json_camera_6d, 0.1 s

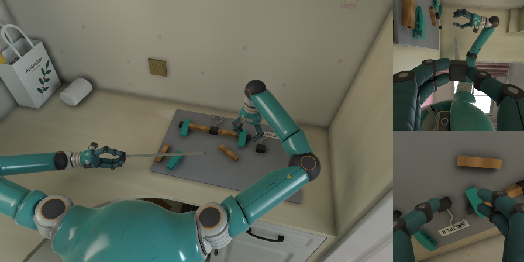R 205 16 1120, 1 67 75, -77 -47 43, 51, tips 0 -35 145, 12 34 146, -12 34 146. L -295 98 1064, 100 -8 -2, -7 -67 -74, 20, tips 0 19 145, 12 -18 146, -12 -18 146. Base. Camera 987, -1 -67 -74
{"right": {"position": [0.205, 0.016, 1.120], "rotation": [-0.640, 0.579, -0.505, -0.768, -0.471, 0.433], "gripper": 0.051, "thumb": [0.000, -0.035, 0.145], "index": [0.012, 0.034, 0.146], "middle": [-0.012, 0.034, 0.146]}, "left": {"position": [-0.295, 0.098, 1.064], "rotation": [-0.041, -0.740, 0.672, -0.067, -0.669, -0.740], "gripper": 0.020, "thumb": [0.000, 0.019, 0.145], "index": [0.012, -0.018, 0.146], "middle": [-0.012, -0.018, 0.146]}, "base": [0.000, 0.000, 0.000]}

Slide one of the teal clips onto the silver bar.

{"right": {"position": [0.264, 0.015, 1.143], "rotation": [-0.519, 0.642, -0.564, -0.854, -0.381, 0.353], "gripper": 0.051, "thumb": [0.000, -0.034, 0.145], "index": [0.012, 0.034, 0.146], "middle": [-0.012, 0.034, 0.146]}, "left": {"position": [-0.295, 0.098, 1.064], "rotation": [-0.040, -0.739, 0.672, -0.073, -0.669, -0.740], "gripper": 0.005, "thumb": [0.000, -0.006, 0.133], "index": [0.012, 0.001, 0.139], "middle": [-0.012, 0.001, 0.138]}, "base": [0.000, 0.000, 0.000]}
